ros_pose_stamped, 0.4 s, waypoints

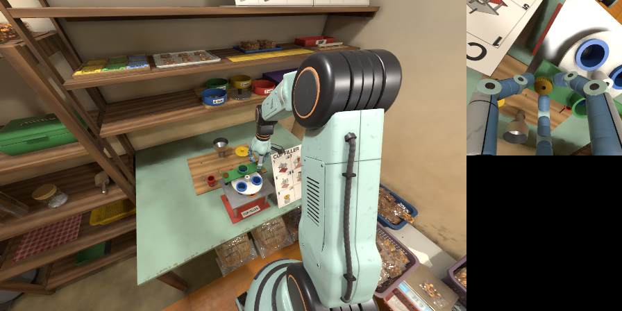R 460 -144 1035, 0 1 -100, -3 100 1, 30, tips 0 -24 146, 19 11 146, -20 11 146. Base. Head -24 44. Camera 43 177 1576, 65 -30 -70, -41 -91 0
pose: {position: {x: 0.4601, y: -0.1437, z: 1.0354}, orientation: {x: 0.013, y: -1.000, z: -0.007, w: 0.001}}
gripper: {position: 0.0301}
thumb: {thumb_x: 0.0000, thumb_y: -0.0236, thumb_z: 0.1459}
index: {index_x: 0.0194, index_y: 0.0113, index_z: 0.1462}
middle: {middle_x: -0.0204, middle_y: 0.0110, middle_z: 0.1463}
base: {forward: 0.0000, left: 0.0000, turn_left: 0.000}
head: {pan: -0.425, tilt: 0.769}

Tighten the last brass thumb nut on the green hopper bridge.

pose: {position: {x: 0.4598, y: -0.1441, z: 1.0355}, orientation: {x: 0.004, y: -1.000, z: -0.005, w: 0.000}}
gripper: {position: 0.0238}
thumb: {thumb_x: 0.0000, thumb_y: -0.0206, thumb_z: 0.1459}
index: {index_x: 0.0160, index_y: 0.0094, index_z: 0.1462}
middle: {middle_x: -0.0163, middle_y: 0.0097, middle_z: 0.1464}
head: {pan: -0.423, tilt: 0.769}
